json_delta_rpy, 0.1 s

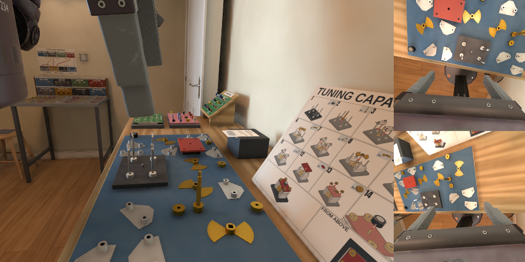R 397 -333 1140, 18 29 -94, -18 -93 -32, 110. L 371 57 1116, 0 0 -100, 0 -100 0, 110. Base. Camera 380 -562 1148, 29 91 -29, 96 -29 4

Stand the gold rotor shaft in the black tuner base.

{"right": {"position": {"x": 1.6, "y": -2.4, "z": -6.5}, "rotation": {"roll": 2.5, "pitch": -1.2, "yaw": -0.1}}}
